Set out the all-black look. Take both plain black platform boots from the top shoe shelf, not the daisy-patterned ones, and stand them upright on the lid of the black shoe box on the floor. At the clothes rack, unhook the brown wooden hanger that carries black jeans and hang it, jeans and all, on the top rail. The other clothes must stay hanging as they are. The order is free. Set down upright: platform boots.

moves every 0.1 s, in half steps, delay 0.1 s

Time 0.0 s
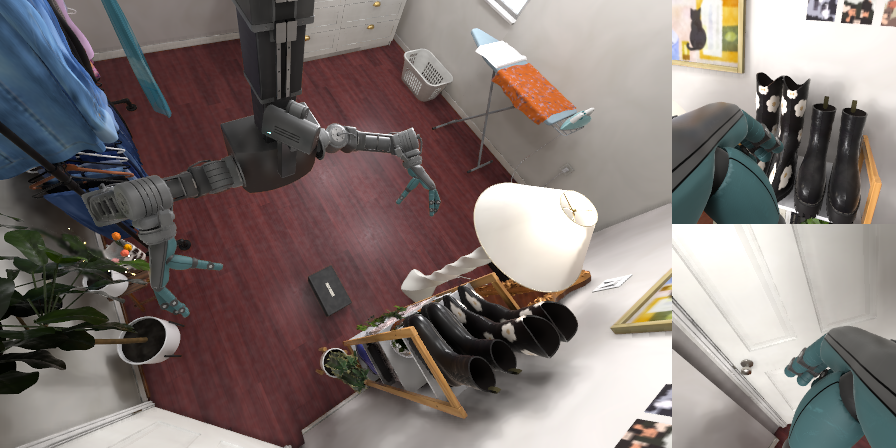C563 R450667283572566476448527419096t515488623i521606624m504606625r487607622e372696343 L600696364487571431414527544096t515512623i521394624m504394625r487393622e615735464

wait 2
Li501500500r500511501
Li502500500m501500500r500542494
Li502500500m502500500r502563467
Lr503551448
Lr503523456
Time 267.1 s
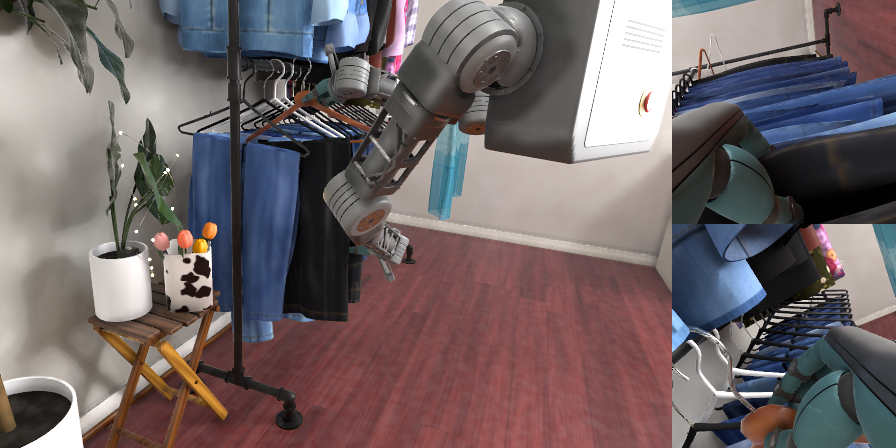C518 R482515574421541545548495588013t514531624i524559625m507558625r490543555e591517557 L513619572420538546455513412001t515465626i522449626m505450625r488452622e512554457

hold
hold
hold
R499498502502502501500
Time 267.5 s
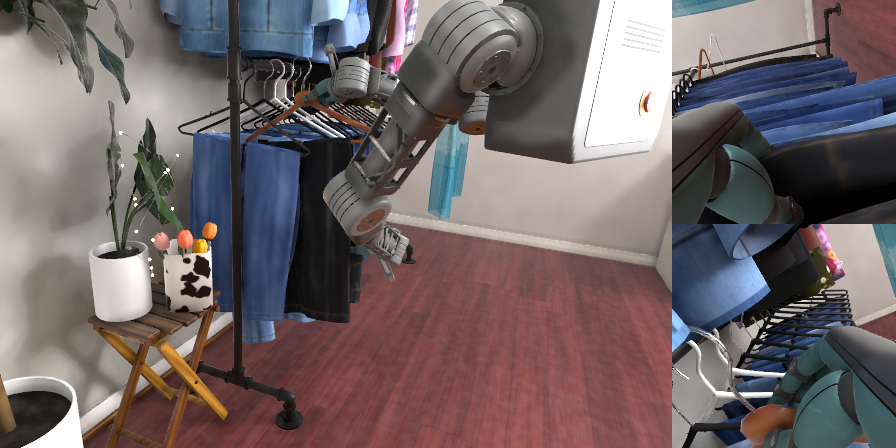C518 R482515574421541545548495588013t514531624i524559625m507558625r490543555e591517557 L513619572420538546455513412001t515465626i522449626m505450625r488452622e512554457

R502498504 L503498502 B500499502
R507496504501502503500 L507498504499502502500 B501498506
R514496508501504503500 L513500506500504500500 B502497509
R516496512502506501500 L514500508502506501500 B502496512
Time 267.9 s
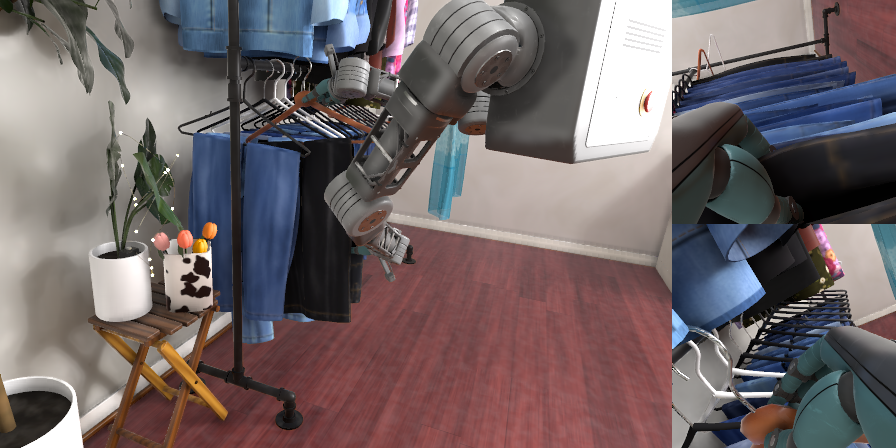C518 R482515574421541546548495588013t514531624i524559625m507558625r490543556e591517558 L514619572420538546455512411001t515465626i522449626m505450625r488452622e513554457

R518496516502506501500e510496511 L516498508502506501500 B503495515
R523496517501506503500 L522498509500508500500 B504494517
R525496520501508503500 L525498513500508500500 B503493519
R527498521500510500500 L527498514500508500500 B503492521
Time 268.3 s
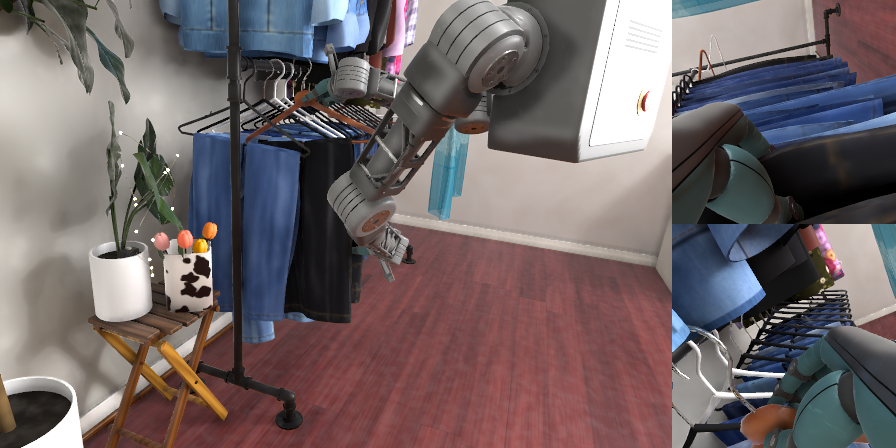C518 R482515575421540546548495587013t514531624i524559625m507558625r490543556e589517562 L513619572420538547455513412001t515465626i522449626m505450625r488452622e514554456

R531498519500510500500 L530500509500508500500 B504492522
R528496520502508501500 L527500510500510500500 B504492523
R527496524502510501500 L525498513502510501500 B503492523
R528496522501510503500e515500514 L525498513502510501500 B503492523
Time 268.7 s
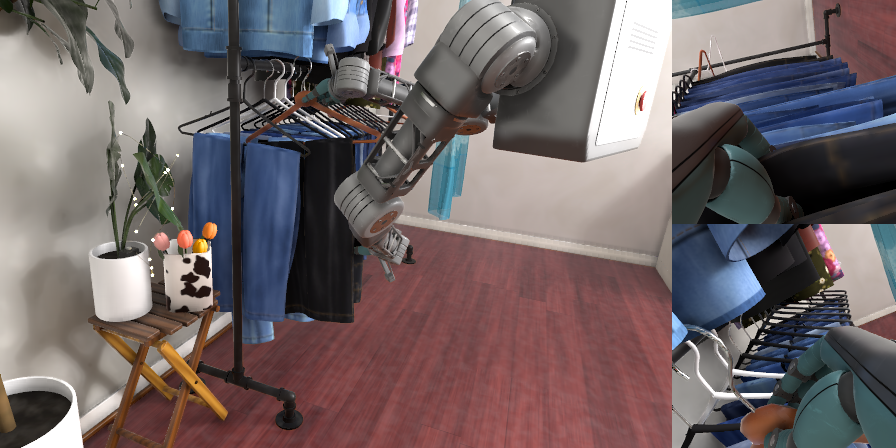C518 R482515575421541546548495587013t515531624i524559625m507558625r490543556e587518566 L513619572420538547455513412001t515465626i522449626m505450625r488452622e517554456

R528498520501508503500e512496515 L527498510500508500500 B504492522
R523496519502508501500 L524498510499508502500 B503492520
R520494517502508501500 L520498513500508500500 B502493518
R521498515502508501500 L518500509500506500500 B502494516
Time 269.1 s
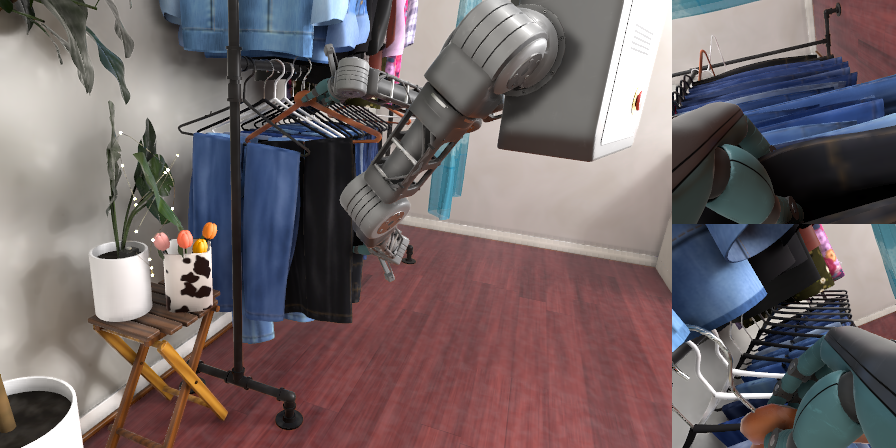C518 R482515575421541546549495587013t515531624i524559625m507558625r490543556e584518571 L514619573420537547455513412001t515465626i522449626m505450625r488452622e520554455

R518498513 L513500506500504500500 B502495514
R513496510499504502500 L510498506500504500500 B501496512
R508496510499504502500 L507498507500504500500 B501497509
R504498505
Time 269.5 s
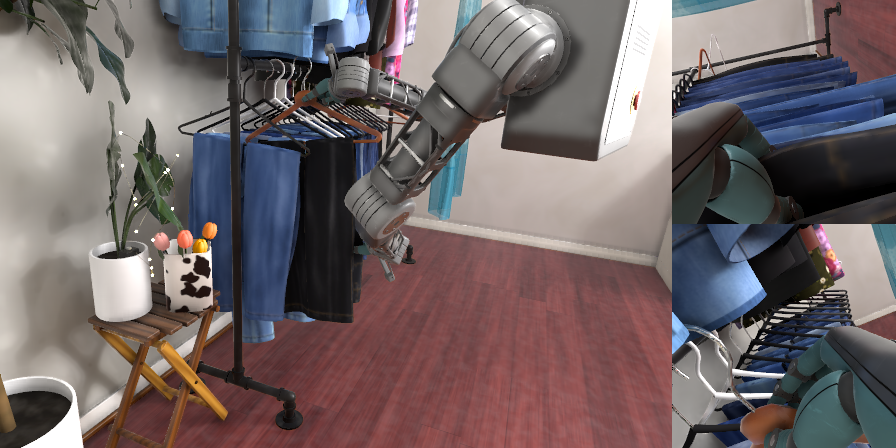C518 R482515575421541546548496587013t515531624i524559625m507558625r490543556e583519574 L513619573420538546455513412001t515465626i522449626m505450625r488452622e522554454

L499500502
R499496502502500501500t507533486i497485494
hold
hold
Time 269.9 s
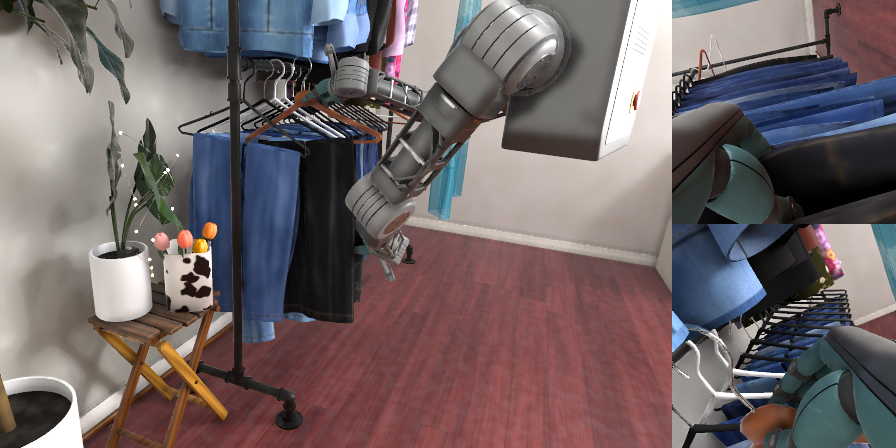C518 R482515575421541546548495587013t515531624i524559625m507558625r490543556e582519575 L513619573420538546455513412001t515465626i522449626m505450625r488452622e523554454

hold
hold
hold
R494496501 L496500502
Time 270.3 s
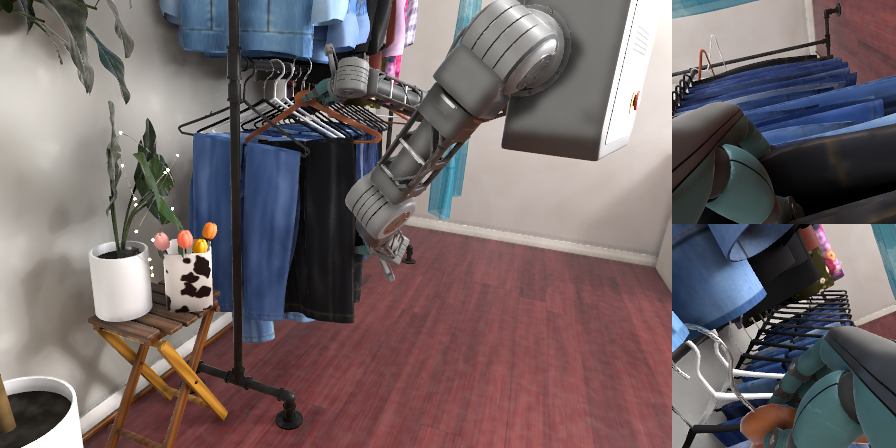C518 R482515575421541546548495587013t515531624i524559625m507558625r490543556e582519575 L513619573420538546455513412001t515465626i522449626m505450625r488452622e523554454

R491496504 L491500504
R485496505502502504500 L484500507
R480496506 L481500507
R476496504502502504500 L481500507
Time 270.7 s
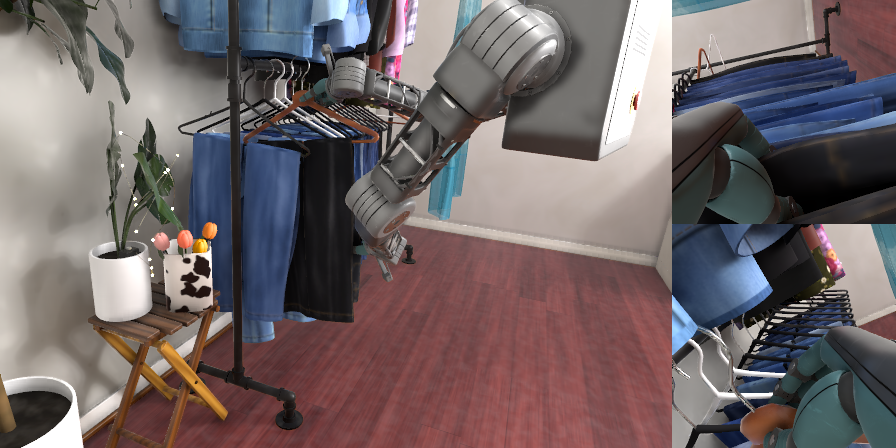C518 R480515576421540547549495587013t515531624i524559625m507558625r490543556e581519574 L512619573420538546455513412001t515465626i522449626m505450625r488452622e523553455

R478496505504502505500 L481500507
R477496507 L481500507
R477496507503500507500 L481500507
R477494507 L480500506
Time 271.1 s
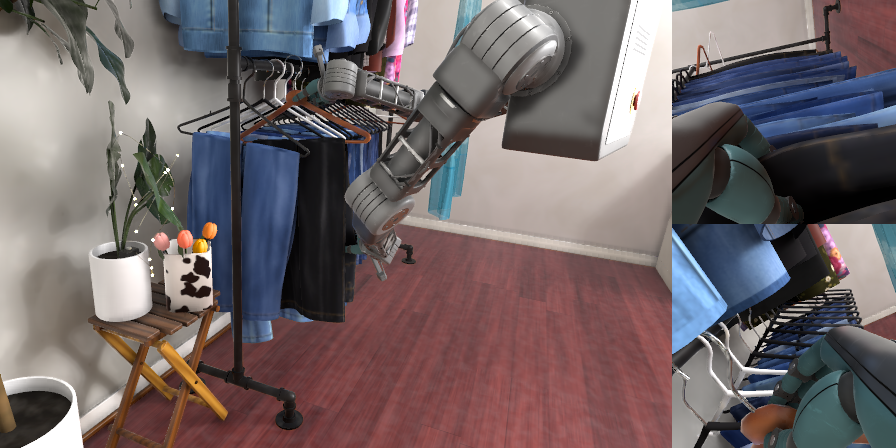C518 R475515577421538548550495586013t515531624i524559625m507558625r490543555e579518571 L508620574420538546455513412001t515465626i522449626m505450625r488452622e522552456

R477494507503502507500 L480500506
R477494507 L480502506
R480496506503500507500 L481500507
R482496506504500505500 L486500508
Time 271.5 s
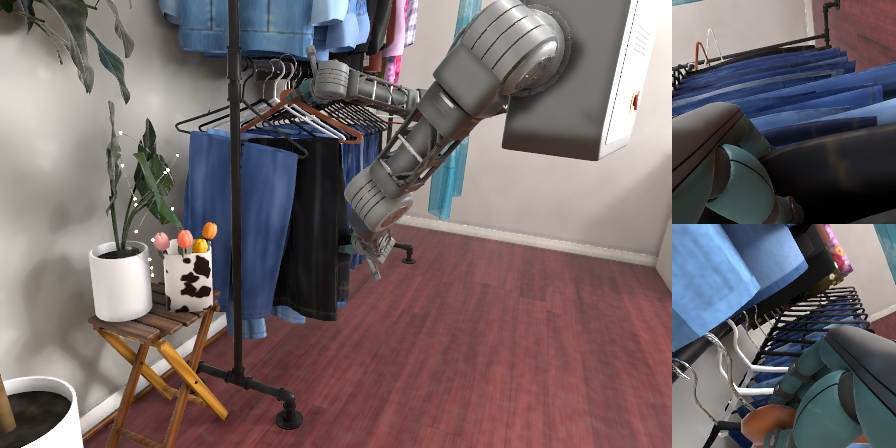C518 R471515578421536549551495586013t514530624i524559625m507558625r490543555e576517569 L504620575420538546455513412001t515465626i522449626m505450625r488452622e522552458

R486496503 L491500506
R492494502502500504500 L493500503
R496496502
hold
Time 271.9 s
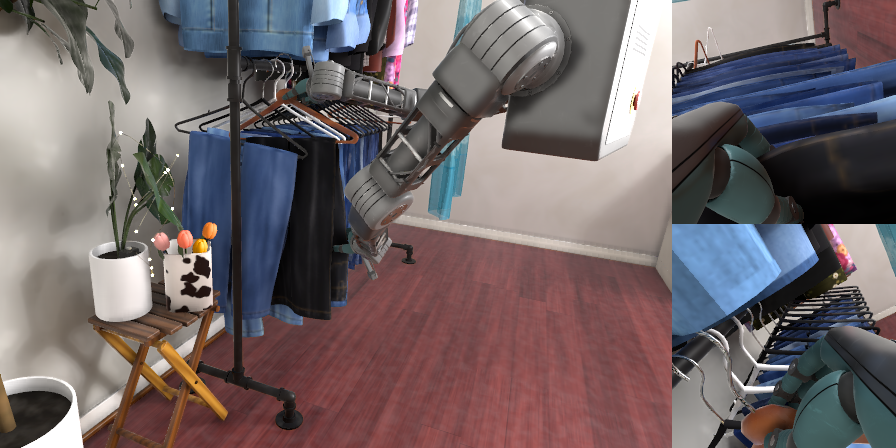C518 R468515578421535550551495586013t514530624i524559625m507558625r490543555e574517567 L502620576420538546455513412001t515465626i522449626m505450625r488452622e522551459

hold
hold
hold
hold
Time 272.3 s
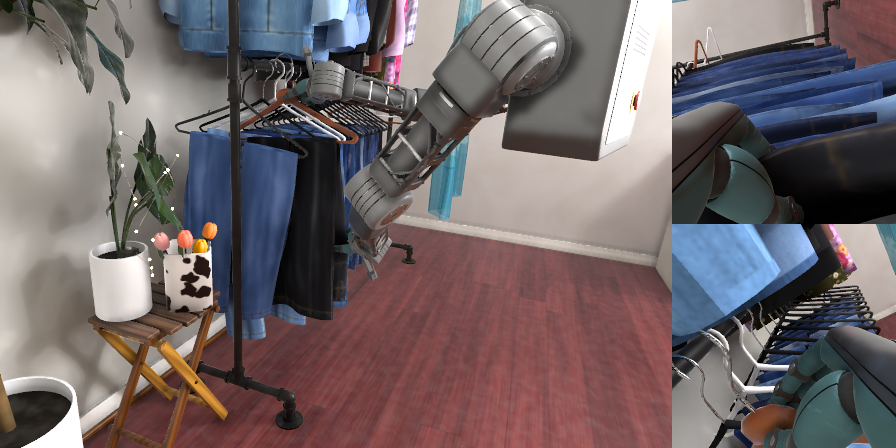C518 R468515579420535550551495586013t515530624i524559625m507558625r490543555e575517567 L502620576420538546455513412001t515465626i522449626m505450625r488452622e522551459

hold
hold
hold
hold
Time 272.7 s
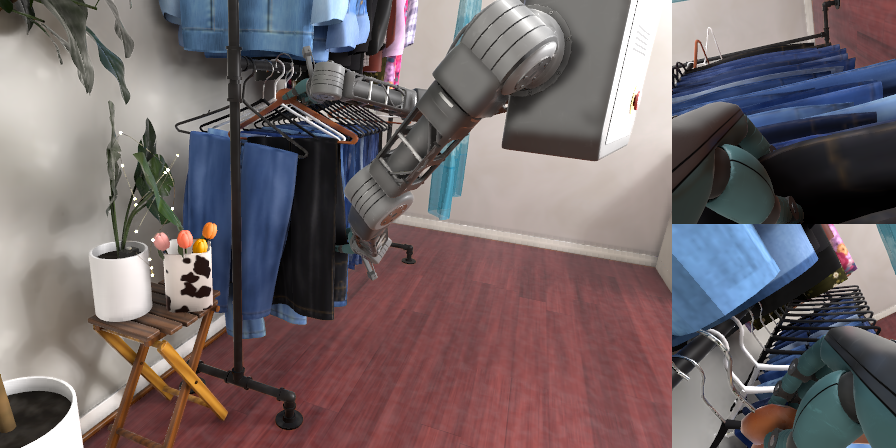C518 R468515579420535550551495586013t515530624i524559625m507558625r490543555e575517567 L502620576420538546455513412001t515465626i522449626m505450625r488452622e522551459

hold
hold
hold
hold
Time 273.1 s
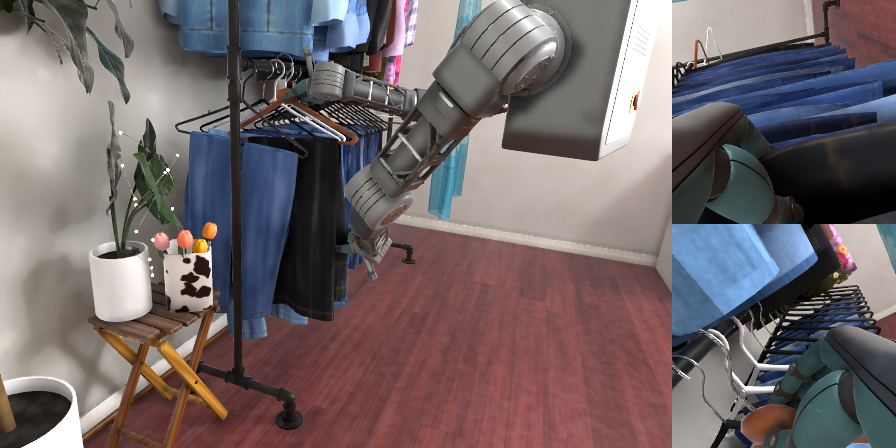C518 R468515579420534550551495586013t515530624i524559625m507558625r490543555e575517567 L502620576420538546455513412001t515465626i522449626m505450625r488452622e522551459

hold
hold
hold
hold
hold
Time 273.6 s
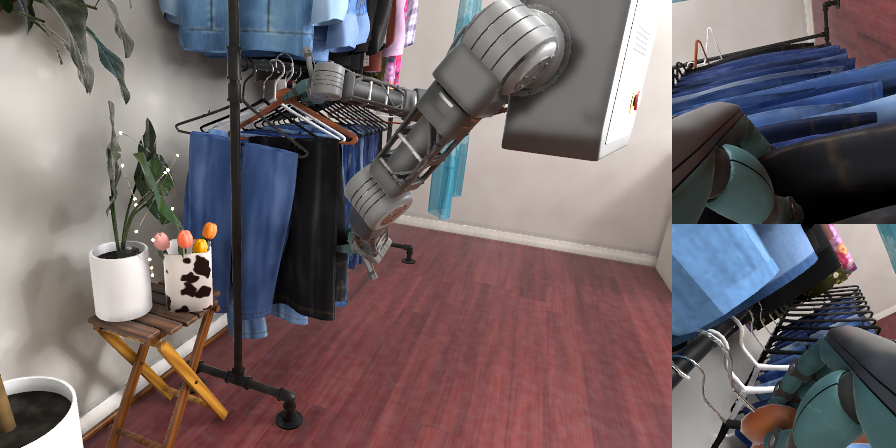C518 R468515579420534550551495586013t515530624i524559625m507558625r490543555e575517567 L502620576420538546455513412001t515465626i522449626m505450625r488452622e522551459

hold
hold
R494492501501502503500 L496496502
R489486503 L493494503
R483480504e487482494 L490490505
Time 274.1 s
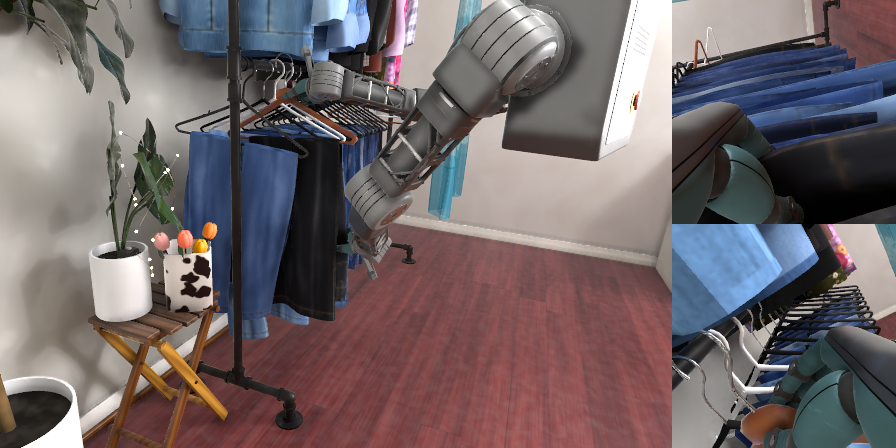C518 R468514579421534550552495585013t515530624i524559625m507558625r490543555e574517567 L502620576420538546455513412001t515465626i522449626m505450625r488452622e522551459

R481476504e485480493 L487486506502500501500
R480474506502502504500e483480489 L486484508
R478476505 L484486507
R478478505501502503500 L484488507
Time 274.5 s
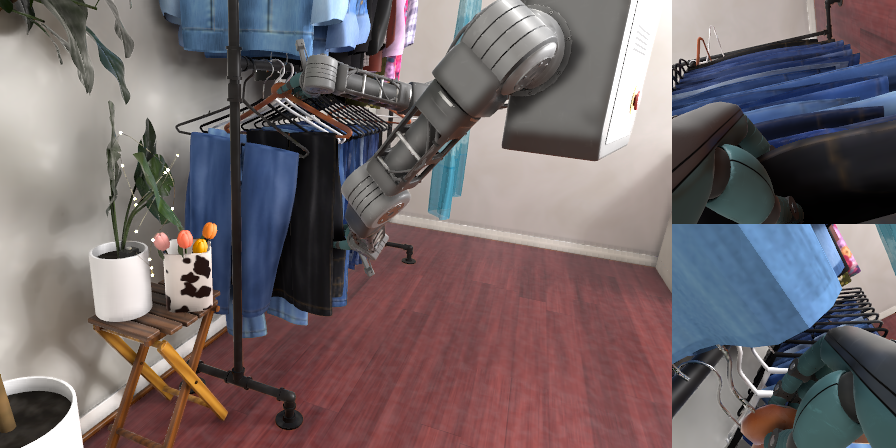C518 R464511580421534551553495585013t514530624i524559625m507558625r490543555e571513565 L500617577420537547455513412001t515465626i522449626m505450625r488452622e520550459

R477482507t508533486 L485488505
R476488509 L485492505
R476490509502500504500e487480490 L484494507
R478492510e485472493 L481496507
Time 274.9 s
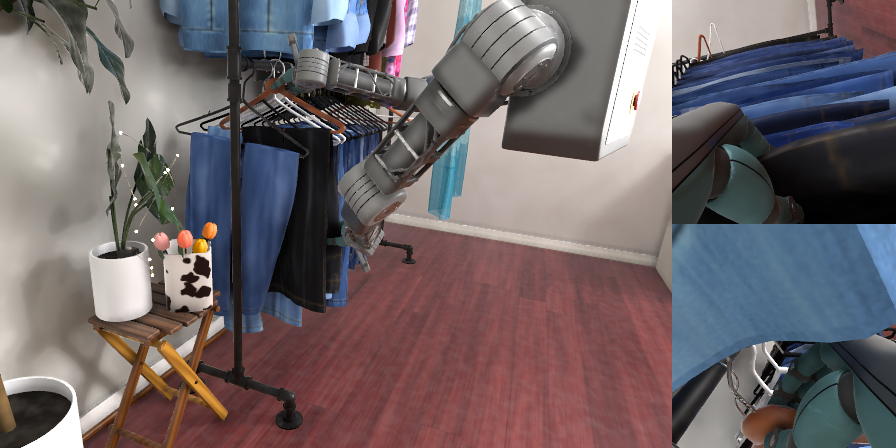C518 R460508581421534552553495584013t514530624i524559625m507558625r490543555e568510562 L497615578420537547455513412001t515465626i522449626m505450625r488452622e519549459

R478492510e486476492 L483496508
R476492511e486478489 L481496507
R476494509e487478487 L482496506
R479498508e487480487 L482498506
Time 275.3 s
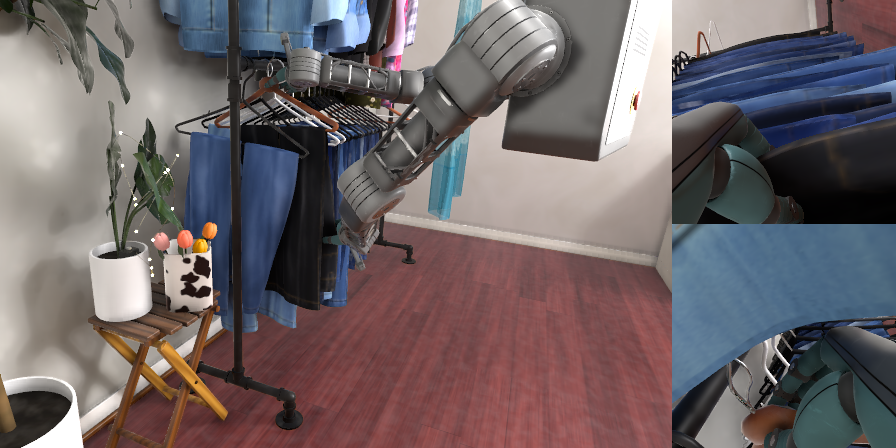C518 R456508583421534552554495584013t514530624i524559625m507558625r490543555e565505560 L494615579420537547455513412001t515465626i522449626m505450625r488452622e518548460

R480502509e490488486 L484502507
R483506508e490492486 L487504506
R484508507e491492488 L491506504
R486508508e490490489 L490508501
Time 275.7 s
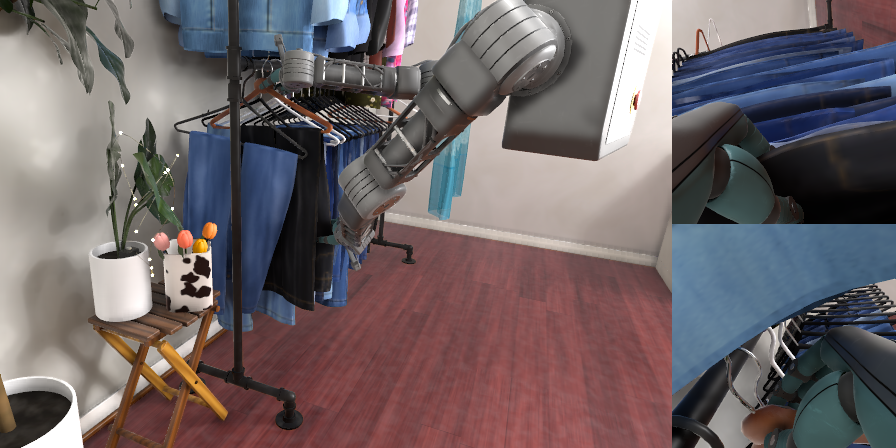C518 R452509584421534552554495584013t514530624i524559625m507558625r490543555e563502557 L491615580420537547455513412001t515465626i522449626m505450625r488452622e519547462

R487510506e492492490 L492508502
R488512504 L494508501
R491514504 L496508502
R492514505 L497510501
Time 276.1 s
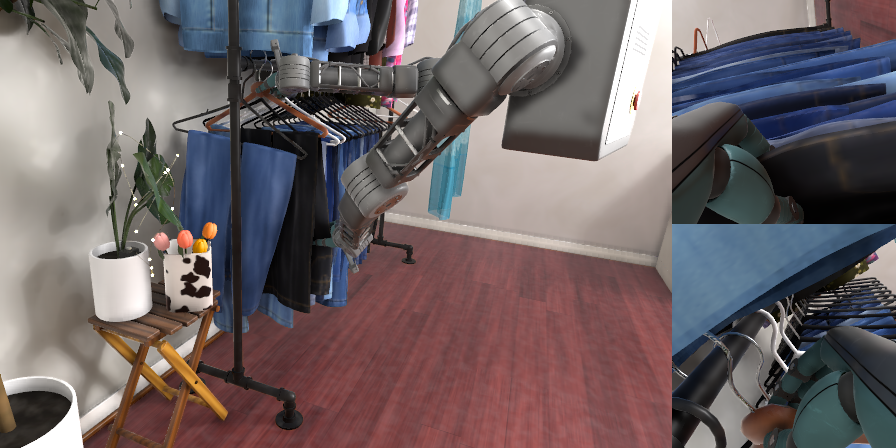C518 R449512585421533552553495584013t515530624i524559625m507558625r490543555e562500554 L490617580420537547455513412001t515465626i522449626m505450625r488452622e520547464

R493514503 L496510500
R493514503 L496510500
R496512502t509533485 L494510501
R496512502 L496508502
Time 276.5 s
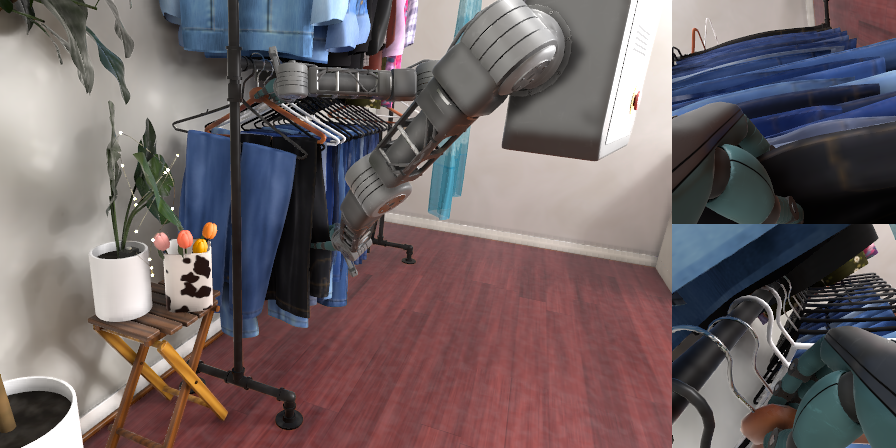C518 R448516585421533552553495584013t515530624i524559625m507558625r490543555e561501552 L490620580420537547455513412001t515465626i522449626m505450625r488452622e522547465

R496510502 L496508502
R496510502 L497510501
R497510501 L496510500
R499510502 L496508500
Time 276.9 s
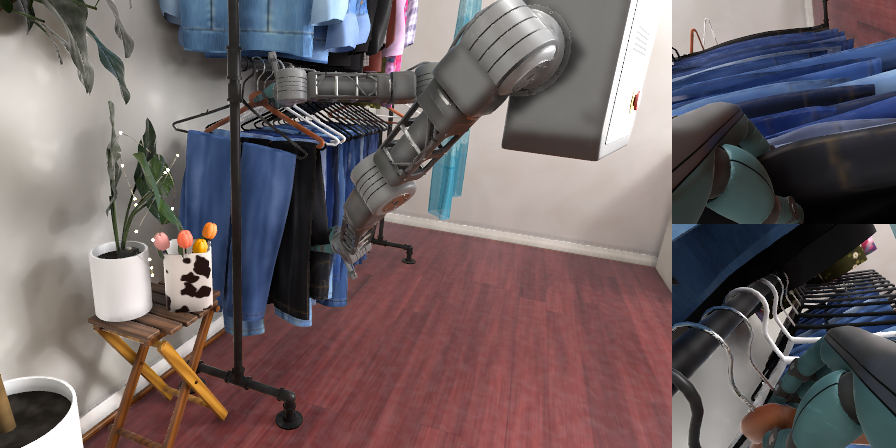C518 R448519586421533552553495584013t516531624i524559625m507558625r490543555e561503551 L489622580420537547455513412001t515465626i522449626m505450625r488452622e525547468

R500510500 L497504501
hold
L503502499
Rt506533486
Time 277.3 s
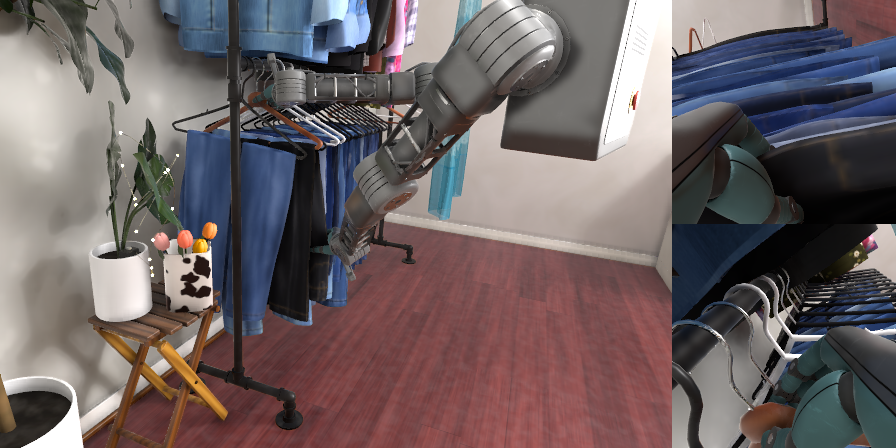C518 R447519586421533552553495585013t517531624i524559625m507558625r490543555e560503550 L489623580420537547455513412001t515465626i522449626m505450625r488452622e526547469

hold
hold
hold
L502502497
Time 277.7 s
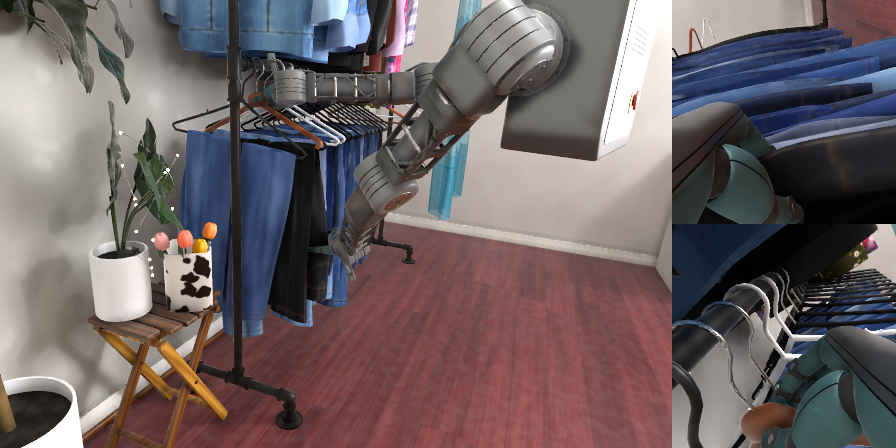C518 R447519586421533552553495585013t517531624i524559625m507558625r490543555e560503550 L489623580420537547455513412001t515465626i522449626m505450625r488452622e527547469

L505502496
hold
Rt505533486m498488495
hold
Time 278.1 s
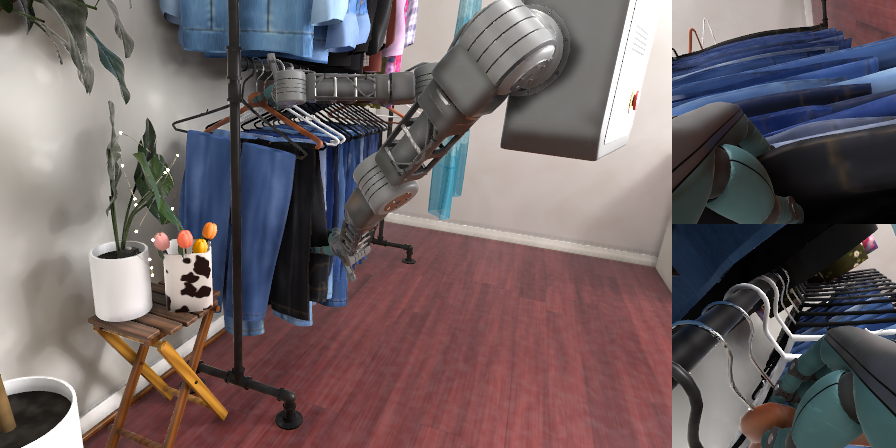C518 R447519586421533552553495585013t517531624i524559625m507558625r490543555e560503550 L489623580420537547455513412001t515465626i522449626m505450625r488452622e526547469

hold
Rt505533486m500490495
hold
hold
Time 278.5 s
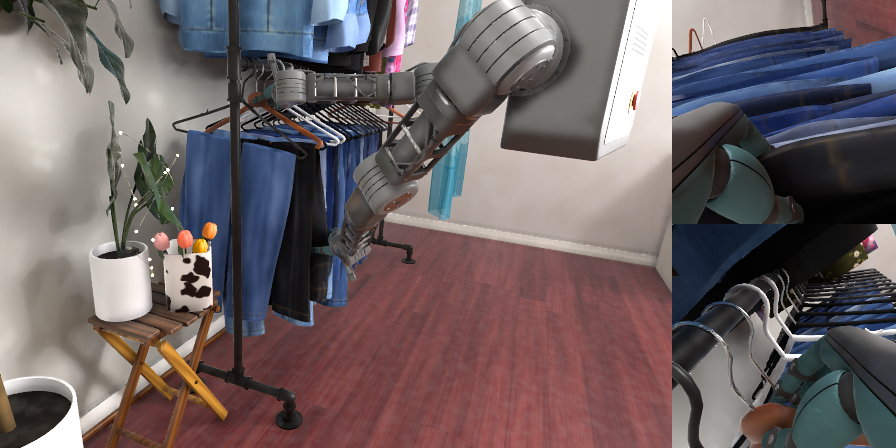C518 R447519586421533552553495585013t516531624i524559625m505557625r490543555e560503550 L489623580420537547455513412001t515465626i522449626m505450625r488452622e526547469

hold
hold
hold
Rt504533486
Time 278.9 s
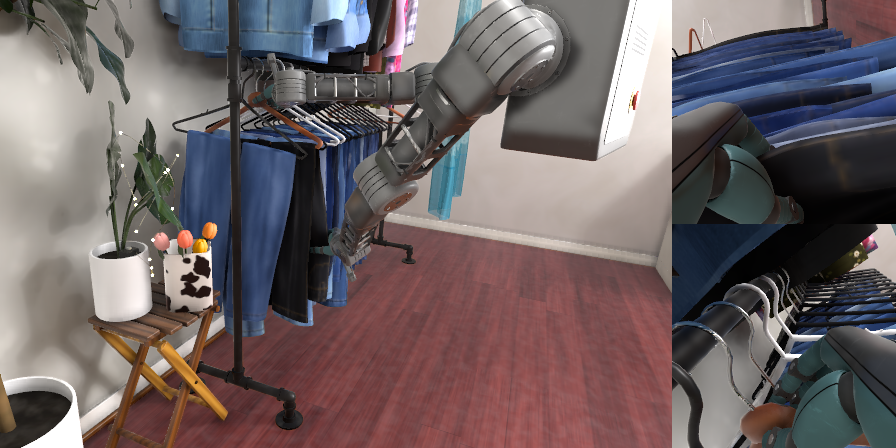C518 R447519586421533552553495585013t516531624i524559625m505557625r490543555e560503550 L489623580420537547455513412001t515465626i522449626m505450625r488452622e526547469

hold
hold
hold
hold
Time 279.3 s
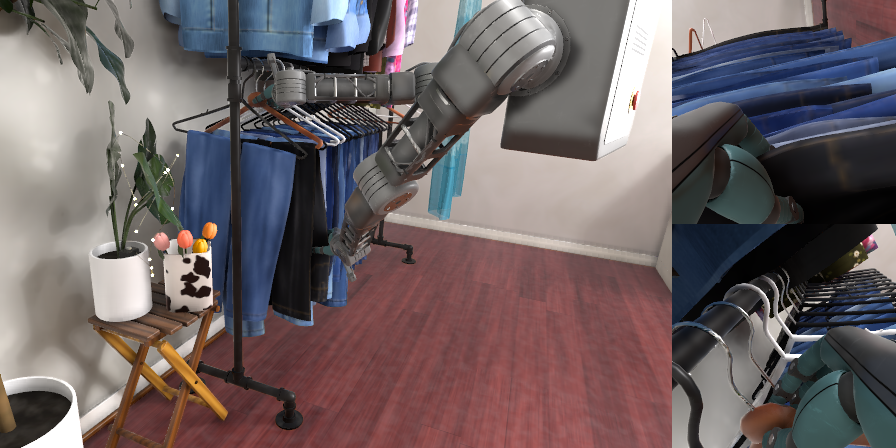C518 R447519586421533552553495585013t516531624i524559625m505557625r490543555e560503550 L489623580420537547455513412001t515465626i522449626m505450625r488452622e526547469

hold
hold
Rt503533486
hold
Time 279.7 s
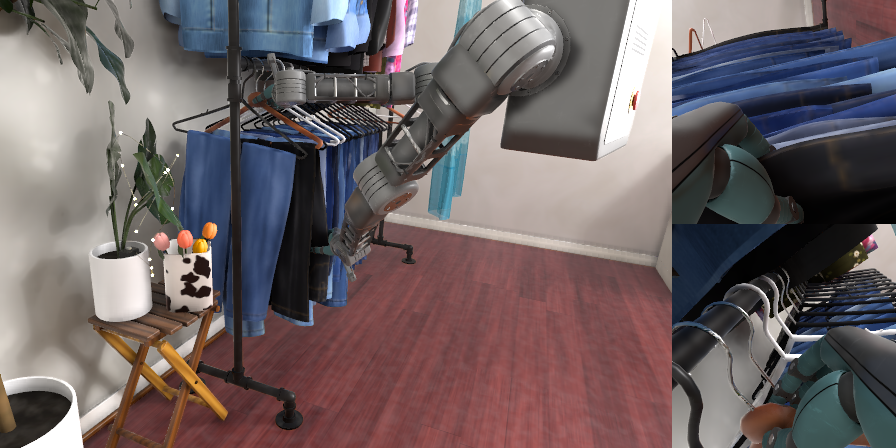C518 R447519586421533552553495585013t516531624i524559625m505557625r490543555e560503550 L489623580420537547455513412001t515465626i522449626m505450625r488452622e526547469

hold
R503498499
hold
hold
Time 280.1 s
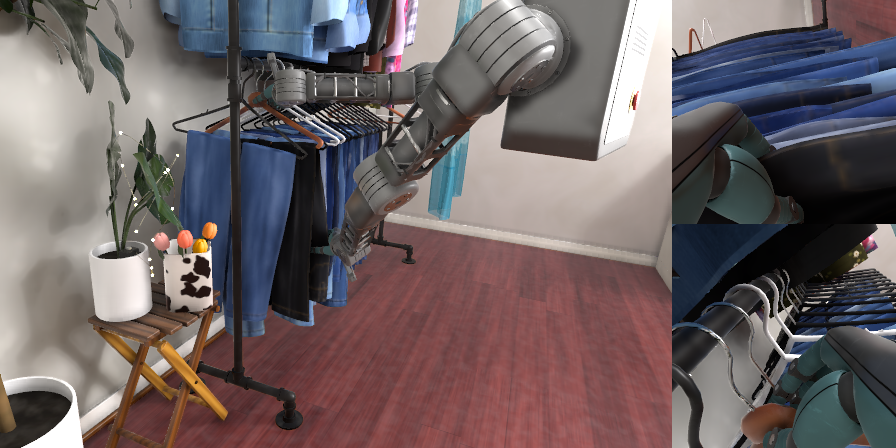C518 R447519586421533552553496584013t515531624i524559625m505558625r490543556e560503550 L489623580420537547455513412001t515465626i522449626m505450625r488452622e526547469

hold
hold
R500498500
hold
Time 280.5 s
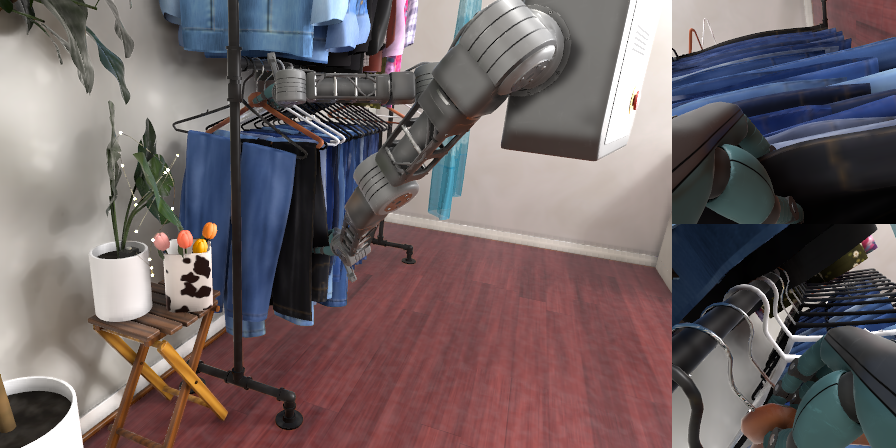C518 R447519586421533552553496584013t515531624i524559625m505558625r490543556e560503550 L489623580420537547455513412001t515465626i522449626m505450625r488452622e526547469

hold
hold
R500500500500500500500t502520493i498490496m500493497
Rt500504499i500498499m500499499
Rt500498500i500502500m500502500
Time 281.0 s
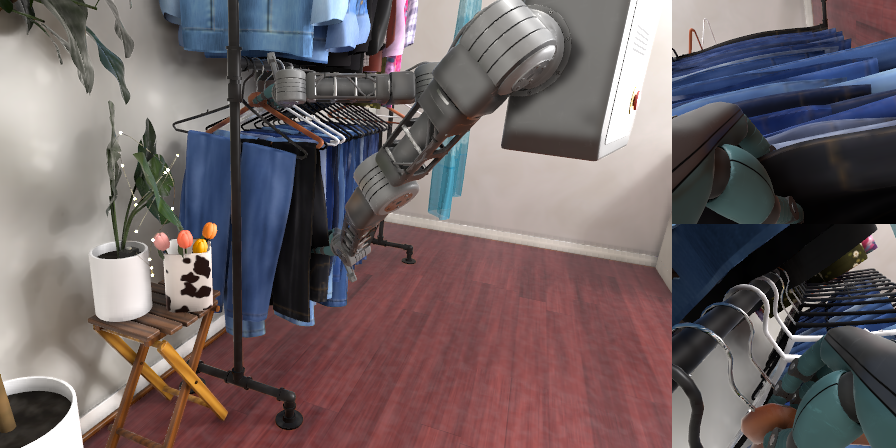C518 R447519586421533552553496584013t515531624i524560625m505558625r490543556e560503550 L489623580420537547455513412001t515465626i522449626m505450625r488452622e526547469

Rt500497500i500504500m500504500
Rt500494499i500508500m500509500r500499501
Rt501492500i500510500m500513500r500499505
Rt500495500i500507500m501509500r500499505
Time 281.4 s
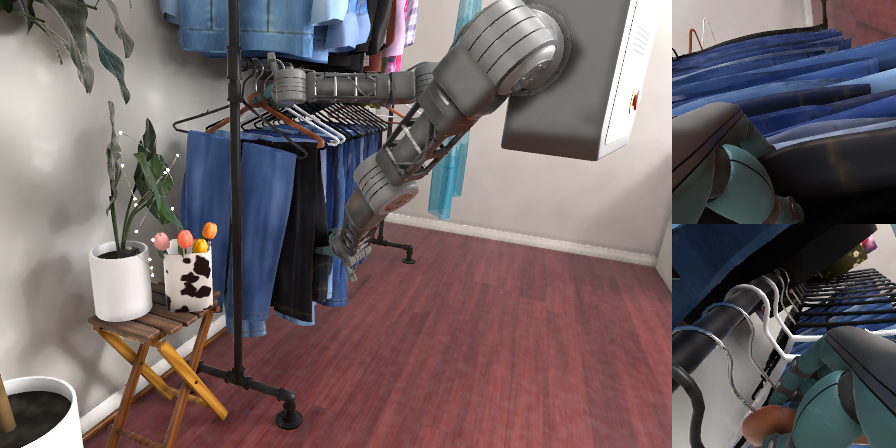C518 R447519586421533552553496584022t515527624i524564625m505563625r490543556e560503550 L489623580420537547455513412001t515465626i522449626m505450625r488452622e526547469

Rm501504500r500499505
Rt500501500r500499505
Rr500499505
R503502499r500499503
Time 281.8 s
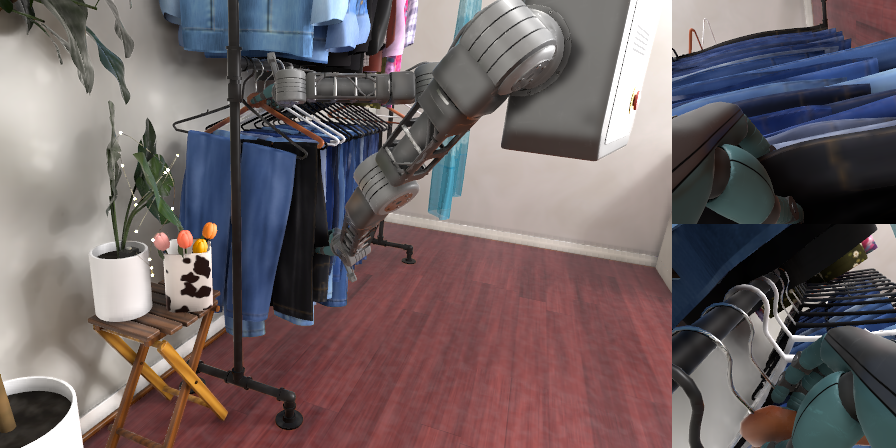C518 R447519586421533552553496584034t515522624i524571625m506571625r490541562e560503550 L489623580420537547455513412001t515465626i522449626m505450625r488452622e526547469

R510506495r500500502
R520508491r500500502 L503500499
R529504487
R536498484 L504500498
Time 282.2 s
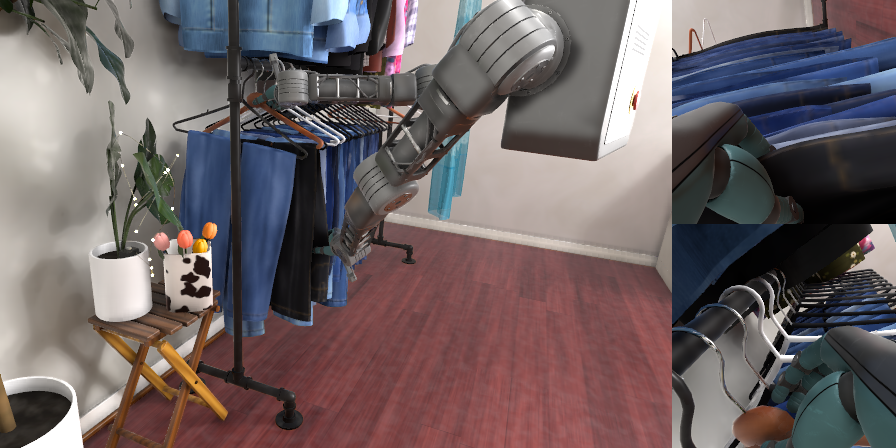C518 R449520585421533552553496584034t515523624i524571625m506571625r490540566e562504553 L489623580420537547455513412001t515465626i522449626m505450625r488452622e526547469

R537494483501500498500 L503498499
R539494482500496496500r500500499 L503498499
R550492480501492494500e536508555 L506500499
R561490477503490492500e542504561 L506500499
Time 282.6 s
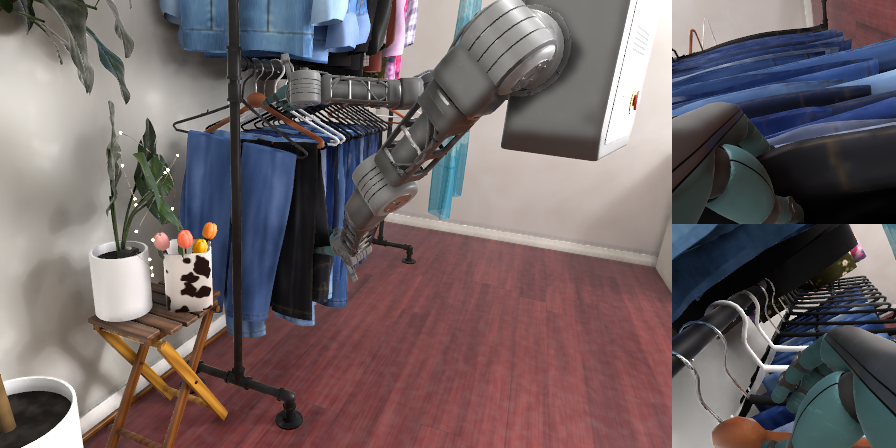C518 R457519581421534551552495585034t515523624i524571625m506571625r490540567e567507562 L490623579420537547455513412001t515465626i522449626m505450625r488452622e526547468

R567488476503490492500e544502558 L506500501
R566488477502490489500 L503500499
R565492479503488488500e547514546 L503498499
R569498484505486489500e555534541 L504498498
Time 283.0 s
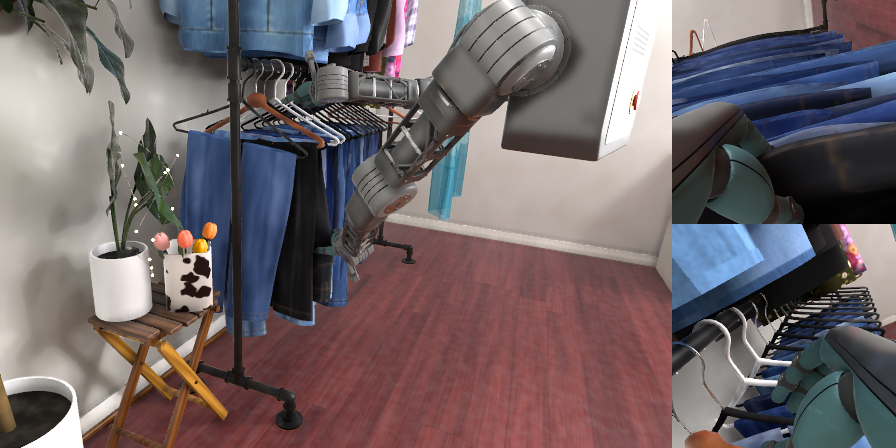C518 R471516576419538545545490589034t515523624i524571625m506571625r490540566e577508574 L491623579420537547455513412001t515465626i522449626m505450625r488452622e525547467

R578502492507484488500e566544541
R584504501508482486500t500499500i500501500e576530548 L508498495
R585508508511482486500e582508554 L519494496
R582510511511482486500m500501500 L526490493
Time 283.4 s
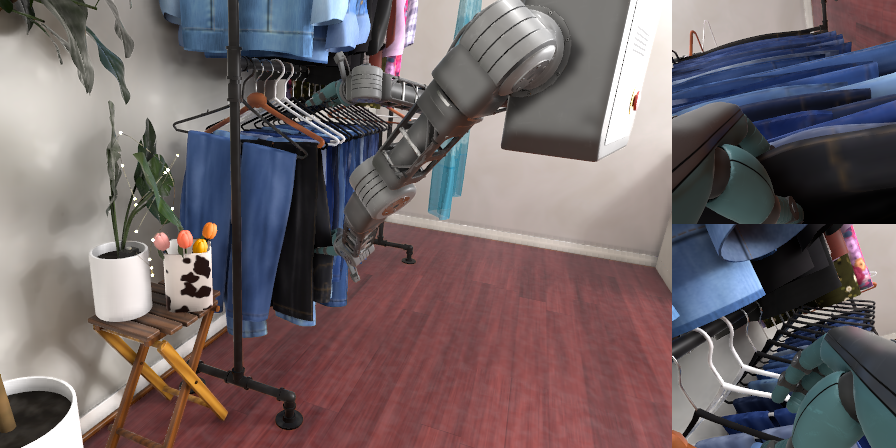C518 R487517574418544538533482593034t515523624i524571625m506571625r490540566e591515584 L492623579420537547455513412001t515465626i522449626m505450625r488452622e524548466

R584512512511482486500 L528486489
R584514512511480486500t500499500 L532486487
R583518514512480484500e602482540 L533486485
R577526520512478484500t500498500i500501500m500501500e606476533 L533486488
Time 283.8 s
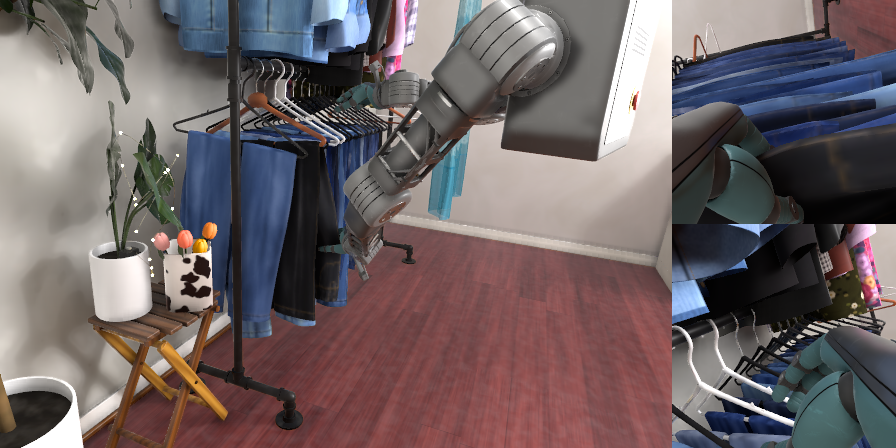C518 R505519576418549530517471594035t515522624i524572625m506572625r490540566e610514594 L498620576420537547455513412001t515465626i522449626m505450625r488452622e522550460

R570540527512478484500t500499500e612480525 L532486490
R563554532513478482500t500498500i500502500m500502500e608480516 L532486487
R551566536513478482500i500502500e603480508 L532484487
R542572538512476481500t500498500i500503500m500502500e594480500 L530486486
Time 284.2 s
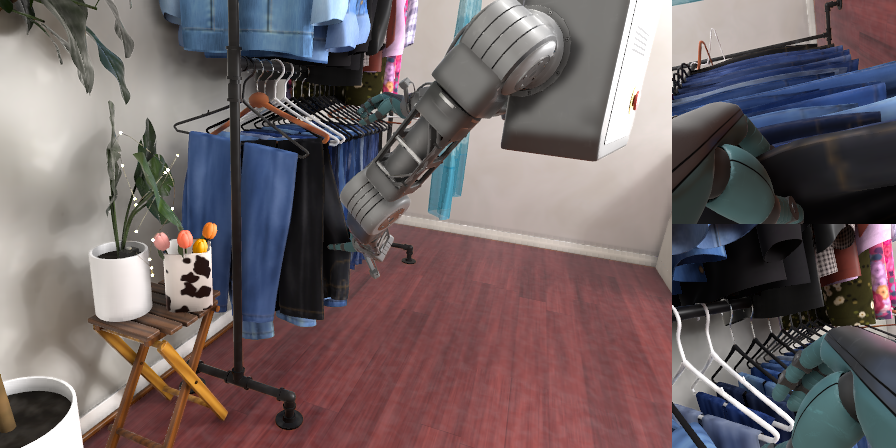C518 R519526580420555523501462593038t515520624i524573625m506573625r490540566e633510600 L504618574420537547455513412001t515465626i522449626m505450625r488452622e520552454

R538576540511476483500i500502500e588482496 L532486487500502500500
R538576540512476484500t500498500i500502500m500502500e574482492 L530484486
R538578538512476484500t500498500 L530482486498502499500
R534578536512476484500t500497500i500502500m500503500 L530482486499504497500
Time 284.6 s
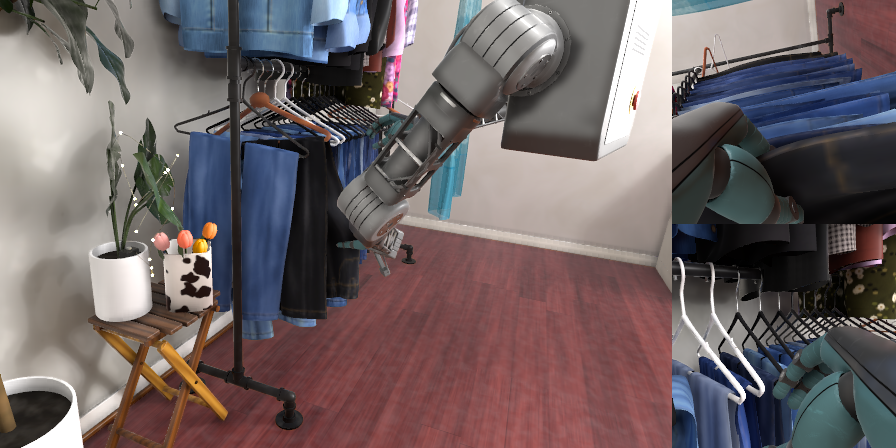C518 R529544589425564514477454586042t515518624i524576625m506575625r490540566e652506599 L511614571420538547454513412001t515466626i522449626m505450625r488452622e519554450

R532578532512476484500m500502500 L528482485499504497500
R528576527512474484500t500497500i500503500m500503500 L528480485498504499500
R527576524511472486500i500502500 L528480485498504499500
R524576522512472489500t500497500i500503500m500503500 L527478486499506497500
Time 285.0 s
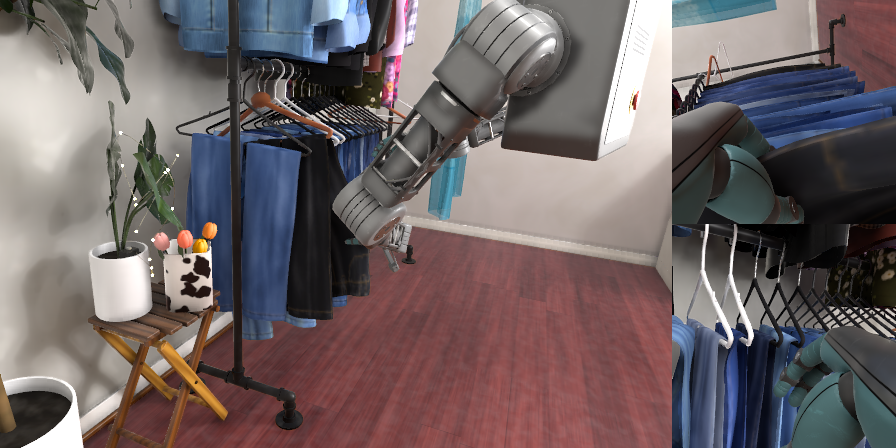C518 R536560595431572507457450575048t515516624i524578625m506578625r490540566e661504597 L517610568422540549452513413001t515466626i522449626m505450625r488452622e517554445

R522574518512472489500 L526478485499506497500
R519574514512472489500t501497500i500503500m500502500 L526478485499506497500
R518572513511472490500e494506501 L527478484499506497500
R519570512512472491500t500497500i500502500m500502500 L528478485499506497500
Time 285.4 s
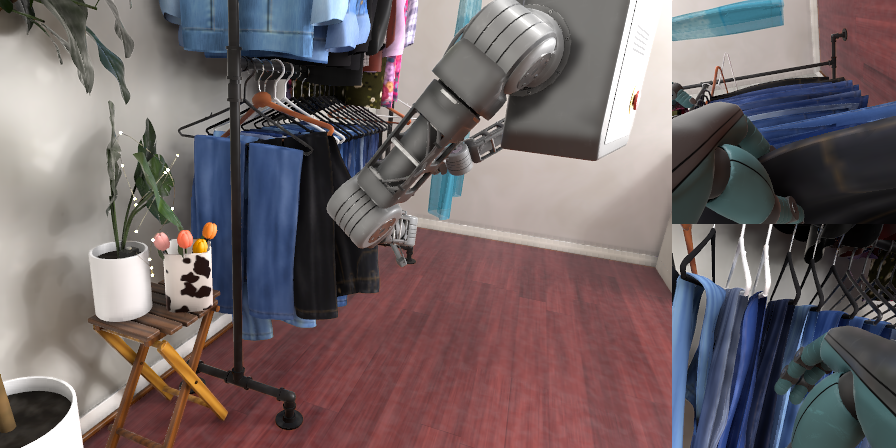C518 R541577599436577500438449560054t515513624i524581625m506581625r490540566e664505595 L522606565426543552449513415001t515466626i522449626m505450625r488452622e515554441

R516570512512472491500t500498500m500502500 L526478485499506497500e484492488
R517570511511472490500t500498500i500502500m500503500 L526478485499506497500
R512558507510476492500e492526495 L523480486499504497500
R513548506511482490500t500499500e502532489 L519484488499504497500
